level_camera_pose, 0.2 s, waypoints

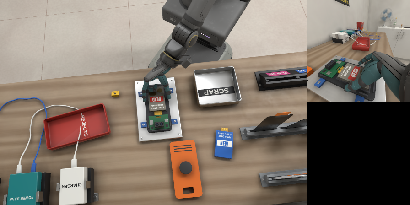R -29 751 301, 7 72 -69, -100 0 -10, 47, tips 13 -2 105, 12 79 105, 5 37 62. Camera 1588, -5 94 35, 100 5 0
R493688325507572431400500490047t500500500i500500500m500500500

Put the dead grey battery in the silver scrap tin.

R493689325507572431400500490046t500501499i500499500m500500499
